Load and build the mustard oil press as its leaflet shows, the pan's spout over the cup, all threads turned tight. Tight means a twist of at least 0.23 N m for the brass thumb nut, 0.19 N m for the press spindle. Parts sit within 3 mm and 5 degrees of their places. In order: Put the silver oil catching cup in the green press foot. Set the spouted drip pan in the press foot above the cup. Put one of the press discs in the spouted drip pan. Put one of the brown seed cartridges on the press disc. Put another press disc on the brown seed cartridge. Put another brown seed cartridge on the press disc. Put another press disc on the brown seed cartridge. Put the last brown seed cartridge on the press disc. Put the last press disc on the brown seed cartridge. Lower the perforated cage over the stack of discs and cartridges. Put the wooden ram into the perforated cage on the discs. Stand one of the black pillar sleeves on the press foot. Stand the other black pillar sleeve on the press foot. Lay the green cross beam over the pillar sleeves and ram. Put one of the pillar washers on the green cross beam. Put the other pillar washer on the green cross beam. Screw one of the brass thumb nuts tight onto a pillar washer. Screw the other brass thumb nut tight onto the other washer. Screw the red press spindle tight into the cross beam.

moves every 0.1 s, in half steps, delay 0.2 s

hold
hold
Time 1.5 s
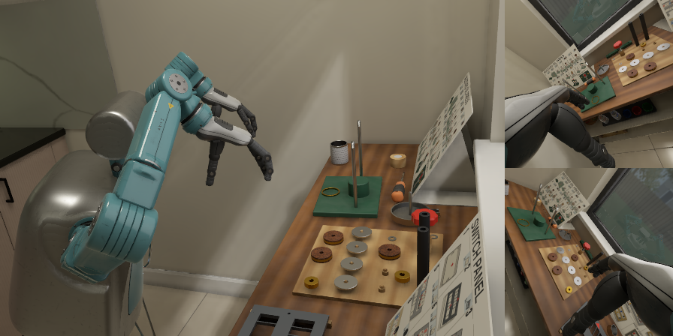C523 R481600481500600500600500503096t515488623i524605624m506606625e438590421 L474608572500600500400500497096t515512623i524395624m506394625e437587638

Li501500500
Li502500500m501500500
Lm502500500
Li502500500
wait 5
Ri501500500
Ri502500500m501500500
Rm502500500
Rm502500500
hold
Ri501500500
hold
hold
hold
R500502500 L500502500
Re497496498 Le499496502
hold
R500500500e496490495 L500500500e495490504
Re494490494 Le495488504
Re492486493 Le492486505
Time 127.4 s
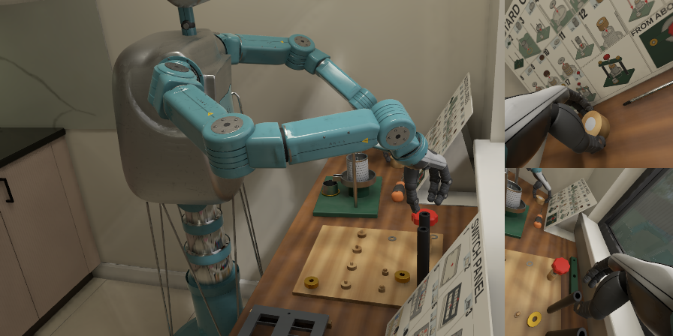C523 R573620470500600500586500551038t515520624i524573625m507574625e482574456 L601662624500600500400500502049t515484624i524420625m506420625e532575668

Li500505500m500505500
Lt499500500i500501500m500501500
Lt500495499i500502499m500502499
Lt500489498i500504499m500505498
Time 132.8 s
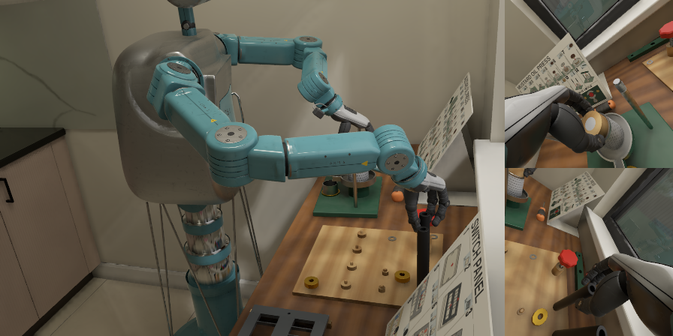C523 R573632470500600500586500551027t515526625i524567626m507568625e482578457 L559631573500600500400500502044t515482624i524424626m507423625e536575647

Lt502487498i499507498e496512502
Le491536504
Le486554503
Le481562500
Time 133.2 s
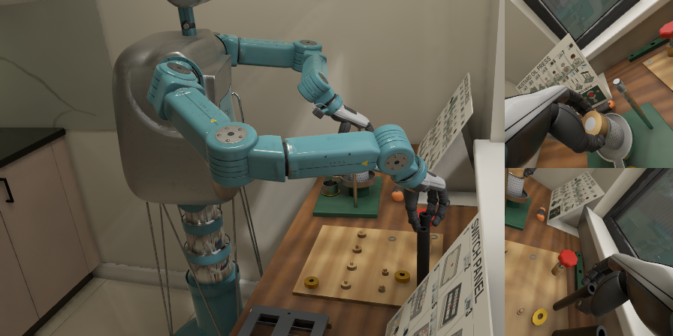C523 R573632470500600500586500551027t515526625i524567626m507568625e482578457 L559631573500600500400500502044t516482624i524424625m507423625e535578647

Le478562498
Le475560494
hold
Le492518498
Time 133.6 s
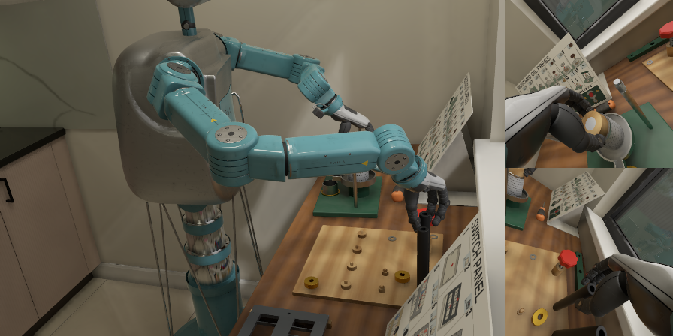C523 R573632470500600500586500551027t515526625i524567626m507568625e482578457 L559631573500600500400500502044t516483624i523424625m507424625e531591647

hold
hold
Rt500503500i500496500m500497500 Lt500489499i500505500m500505499
Rt500506500i500493500m500495500 Lt500496500i500502500m500502500
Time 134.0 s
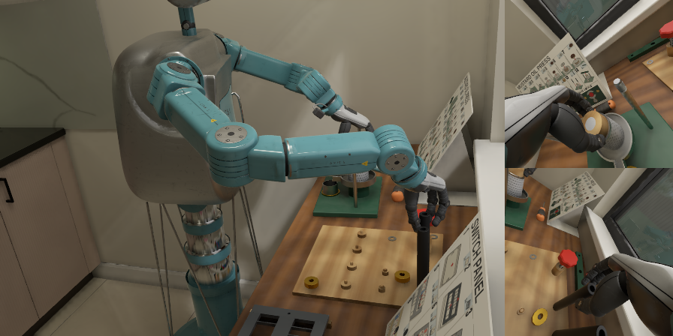C523 R573632470500600500586500551027t515526625i524567626m507568625e482578457 L559631573500600500400500502044t516482624i523424625m507424625e530593647

Rm500495500 Lt500501500i500499500m500499500
Rt500505500i500493500m500494500 L500498500t500501500m500499500
Rt500501500m500494500 L500482500t500502500i500498500m500498500
Ri499498500m500494500 L500464500500502500500t500502500i500498500m500498500
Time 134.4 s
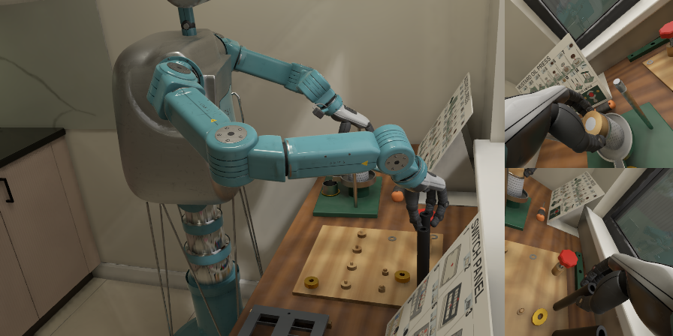C523 R573632470500600500586500551017t515530625i524561626m507563626e482578457 L559631573500600500400500502047t516484625i524423625m507422626e530593647

Ri499499499m500494500 L500460500500508500500t500505500i500495500m500495500
Rt501507499i499495499m500499499 L500468504500514500500i500495500
Rt501512497i499492498m500498498 L504476516500518500500t499504500
R500498500t501515496i499492498m499497498 L507482527500522500500
